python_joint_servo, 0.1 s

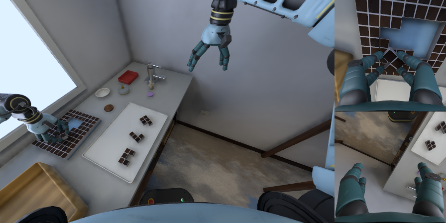R joints 126 28 -112 69 -60 98 127, 539 -181 1135, 0 0 -100, 0 100 0, 112, tips 19 -66 131, 19 66 131, -19 66 131, -19 -66 131. L joints 80 88 -91 95 -91 79 -10, 411 498 871, 0 0 -100, 96 -29 0, 26, tips 19 21 130, 19 -22 131, -19 -21 131, -19 22 131. Torso joints 673. Base. Camera 129 -3 1367, 62 -4 -78, -5 -100 0
right.servo_j([2.196, 0.492, -1.960, 1.207, -1.043, 1.706, 2.214])
right.gripper.move(0.112)
right.move_thumb(0.019, -0.066, 0.131)
right.move_index(0.019, 0.066, 0.131)
right.move_middle(-0.019, 0.066, 0.131)
right.move_ring(-0.019, -0.066, 0.131)
left.servo_j([1.390, 1.528, -1.589, 1.657, -1.592, 1.372, -0.167])
left.gripper.move(0.026)
left.move_thumb(0.019, 0.021, 0.130)
left.move_index(0.019, -0.022, 0.131)
left.move_middle(-0.019, -0.021, 0.131)
left.move_ring(-0.019, 0.022, 0.131)
torso.move(0.673)
base.move(0.000, 0.000, 0.000)

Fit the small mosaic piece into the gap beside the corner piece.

left.servo_j([1.374, 1.500, -1.568, 1.526, -1.571, 1.374, 0.209])
left.gripper.move(0.012)
left.move_thumb(0.019, 0.009, 0.127)
left.move_index(0.019, -0.003, 0.124)
left.move_middle(-0.019, -0.004, 0.125)
left.move_ring(-0.019, 0.003, 0.124)
